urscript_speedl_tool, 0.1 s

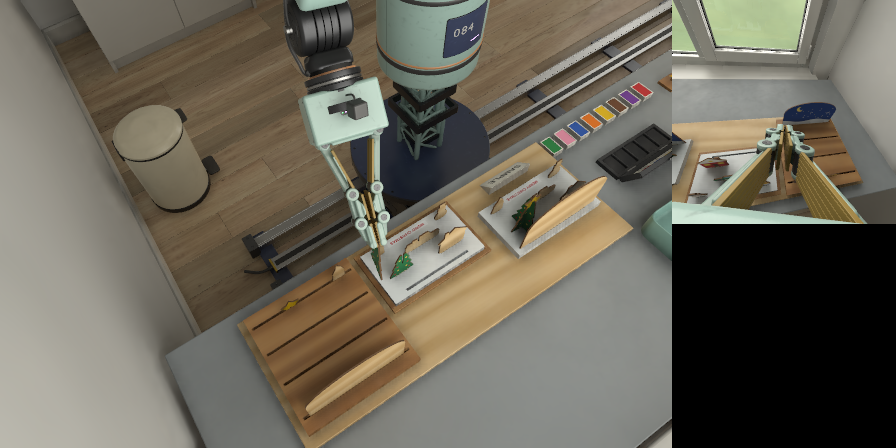R 2 740 418, 21 69 -70, -95 -2 -30, 2. Camera 965, -7 86 51, 100 8 0

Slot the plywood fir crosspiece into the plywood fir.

speedl(in_tool([-0.025, -0.148, -0.024, 0.44, 0.07, -0.35]), a=5)
rq_move(255)
